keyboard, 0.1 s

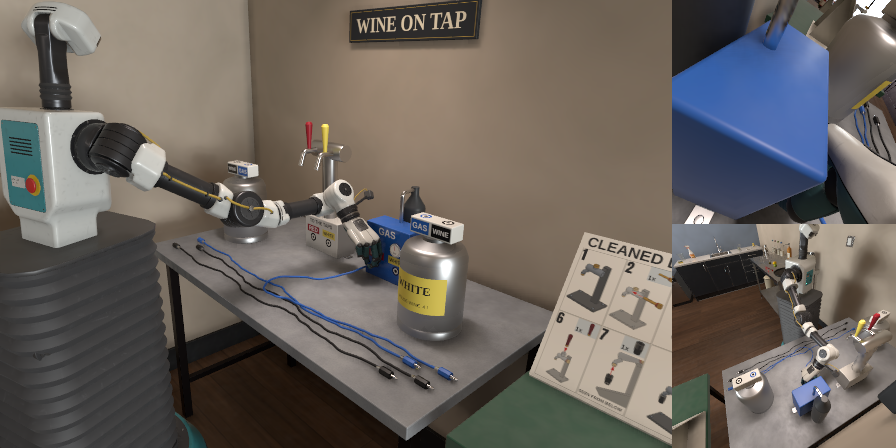R 106 569 1342, 10 99 8, 60 0 -80, 8, tips 14 37 123, 26 61 126, 5 59 125, -10 43 56, -22 42 51. Base. Camera 1363, 0 32 95, 100 -1 0

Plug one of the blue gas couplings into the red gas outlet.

> a1 s1 x8
